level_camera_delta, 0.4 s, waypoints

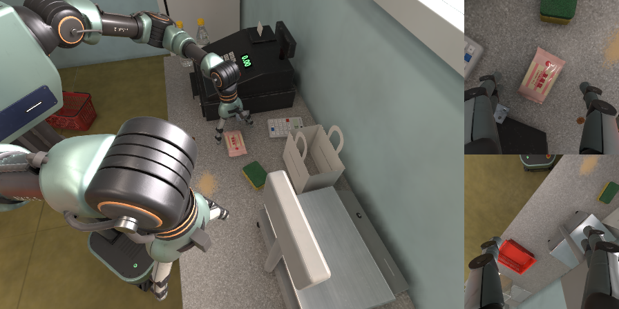R -72 404 99, 0 100 0, 55 0 84, 126, tips 0 -75 146, 12 74 147, -12 74 147. L -7 706 591, 11 98 -15, -81 0 -59, 125, tips 0 72 146, 12 -70 147, -12 -70 147. Camera 1698, -2 82 57, 100 2 0

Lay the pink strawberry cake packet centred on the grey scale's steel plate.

R500500500 L498527502486501487491t500495499i500504500m500504500
